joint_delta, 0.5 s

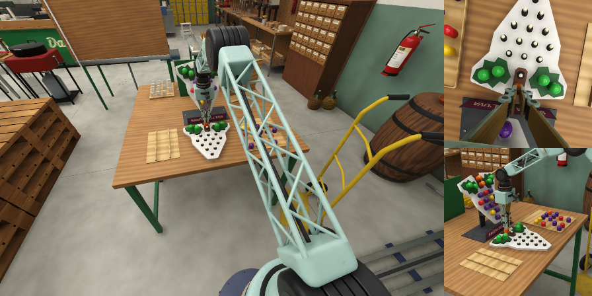R joints -4 63 57 0 60 4, 1055 68 906, 0 0 -100, 0 100 0, 7. Torso joints 158. Camera 59 191 1591, 69 -17 -70, -23 -97 0

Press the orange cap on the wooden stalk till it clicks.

R500506500500494500493
